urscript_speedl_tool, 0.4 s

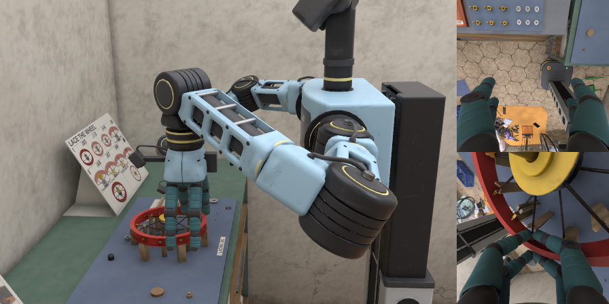R -94 596 1307, 44 83 -33, -50 53 68, 0, tips 19 -9 129, 19 7 130, -19 6 129, -19 -6 129. L -71 349 726, 0 100 0, 8 0 100, 112, tips 19 66 131, 19 -66 131, -19 -66 131, -19 66 131. Base. Camera 683, -1 30 95, 100 2 0

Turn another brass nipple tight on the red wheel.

speedl(in_tool([0.003, -0.003, -0.010, -0.20, -0.01, 0.12]), a=5) # right
rq_move(252) # right
set_thumb([0.000, -0.012, 0.004]) # right
set_index([0.000, 0.025, 0.011]) # right
set_middle([0.000, 0.021, 0.009]) # right
set_ring([0.000, -0.021, 0.009]) # right
speedl(in_tool([0.000, 0.000, 0.000, 0.00, 0.00, 0.00]), a=5) # left
rq_move(0) # left
set_thumb([0.000, 0.000, 0.000]) # left
set_index([0.000, 0.000, 0.000]) # left
set_middle([0.000, 0.000, 0.000]) # left
set_ring([0.000, 0.000, 0.000]) # left
set_base([0.000, 0.000, 0.000])
